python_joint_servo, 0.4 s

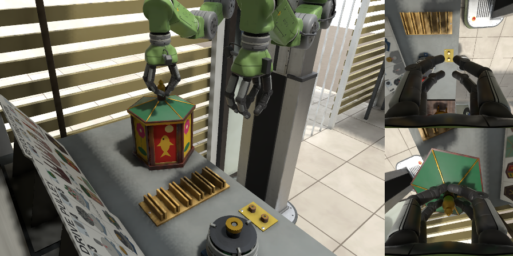R joints -25 0 61 55 113 156 156, 494 -6 246, -1 0 -100, 95 -31 0, 0, tips 19 -9 143, 18 5 142, -18 17 146, -18 -18 146. L joints 16 -24 91 51 106 164 86, 455 302 293, 0 0 -100, -100 7 0, 15, tips 18 15 146, 18 -16 146, -18 -15 147, -18 15 146. Torso joints 832. Base. Camera 974 721 610, -55 -67 -50, -77 63 1
right.servo_j([-0.433, 0.000, 1.059, 0.959, 1.969, 2.726, 2.717])
right.gripper.move(0.000)
right.move_thumb(0.019, -0.009, 0.143)
right.move_index(0.018, 0.005, 0.142)
right.move_middle(-0.018, 0.017, 0.146)
right.move_ring(-0.018, -0.018, 0.146)
left.servo_j([0.273, -0.421, 1.590, 0.896, 1.846, 2.864, 1.499])
left.gripper.move(0.015)
left.move_thumb(0.018, 0.015, 0.146)
left.move_index(0.018, -0.016, 0.146)
left.move_middle(-0.018, -0.015, 0.147)
left.move_ring(-0.018, 0.015, 0.146)
torso.move(0.832)
base.move(0.000, 0.000, 0.000)

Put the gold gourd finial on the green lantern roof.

right.servo_j([-0.435, -0.002, 1.055, 0.967, 1.969, 2.721, 2.719])
right.gripper.move(0.029)
right.move_thumb(0.018, -0.024, 0.146)
right.move_index(0.018, 0.024, 0.146)
right.move_middle(-0.018, 0.024, 0.146)
right.move_ring(-0.018, -0.024, 0.146)
left.servo_j([0.273, -0.421, 1.589, 0.896, 1.847, 2.863, 1.500])
left.move_thumb(0.018, 0.014, 0.146)
